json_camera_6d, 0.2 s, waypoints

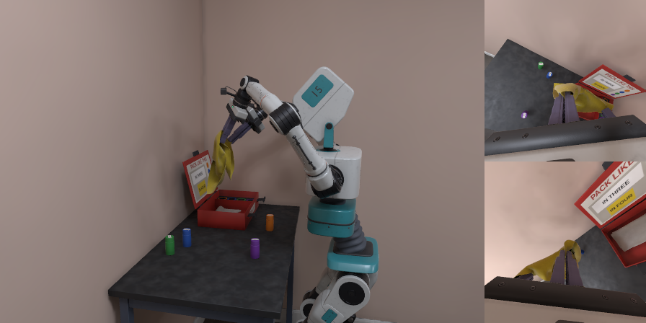R -50 -99 1634, -73 68 -13, 48 63 60, 4. L -84 -93 1479, -44 80 41, -27 -55 79, 2. Base. Camera 669, 0 -98 -19
{"right": {"position": [-0.050, -0.099, 1.634], "rotation": [-0.489, -0.377, 0.787, 0.484, 0.633, 0.604], "gripper": 0.004}, "left": {"position": [-0.084, -0.093, 1.479], "rotation": [-0.857, -0.238, -0.456, -0.267, -0.551, 0.790], "gripper": 0.002}, "base": [0.000, 0.000, 0.000]}

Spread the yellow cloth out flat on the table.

{"right": {"position": [-0.050, -0.100, 1.634], "rotation": [-0.488, -0.377, 0.787, 0.483, 0.634, 0.604], "gripper": 0.000}, "left": {"position": [-0.084, -0.093, 1.478], "rotation": [-0.857, -0.238, -0.457, -0.268, -0.551, 0.790], "gripper": 0.000}, "base": [0.000, 0.000, 0.100]}
